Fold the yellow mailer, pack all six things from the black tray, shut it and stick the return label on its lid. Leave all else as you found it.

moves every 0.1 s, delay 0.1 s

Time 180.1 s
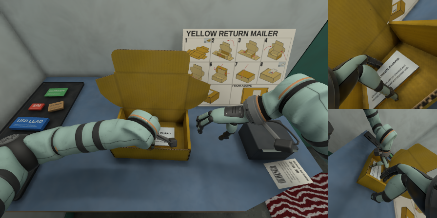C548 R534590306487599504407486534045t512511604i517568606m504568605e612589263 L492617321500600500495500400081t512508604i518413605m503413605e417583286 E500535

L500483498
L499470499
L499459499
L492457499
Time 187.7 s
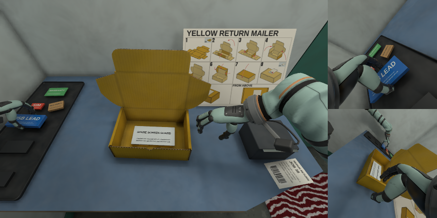C548 R534590306487599504407486534045t512511604i517568606m504568605e612589263 L376608334500600500496500400047t513492605i517432605m503432605e370568237 E500535

L524470495e498487501
L539480492e499492501
L547488491e500495503
L550492490
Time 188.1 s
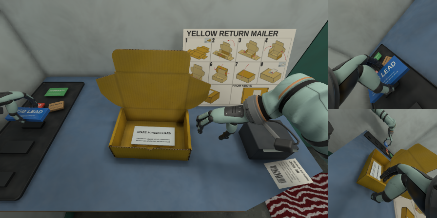C548 R534590306487599504407486534045t512511604i517568606m504568605e612589264 L391599331500600500496500400047t513492605i517432605m503432605e369563238 E500535

L551494490
L551494490
L551493490
L551493490
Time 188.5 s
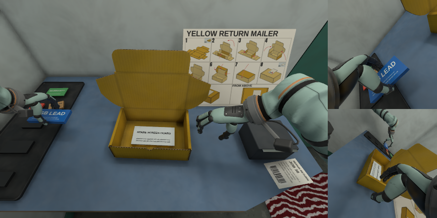C548 R534590306487599504407486534045t512511604i517568606m504568605e612589264 L413597327499600499496499400047t513492605i517432605m503432605e370562243 E500535

L551493491
L550493491e514513529
L550494491
L550494491
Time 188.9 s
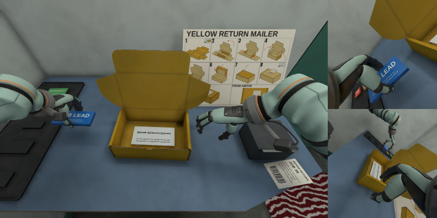C548 R534590306487599504407486534045t512511604i517568606m504568605e612590263 L435596324500600499496499400047t513492605i517432605m503432605e376566256 E500535

L551495492
L551496495
L551498497501501500500
L551499497
